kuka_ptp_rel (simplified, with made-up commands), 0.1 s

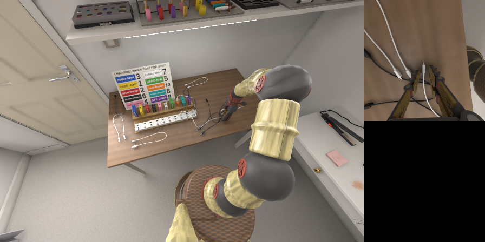R joints 15 13 40 88 0 39 -110, 557 -143 22, -1 0 -100, -100 -8 1, 27. Torso joints 131. Base. Camera 45 190 826, 51 0 -86, 1 -100 0

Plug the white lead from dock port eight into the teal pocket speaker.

GRIP(0.0)
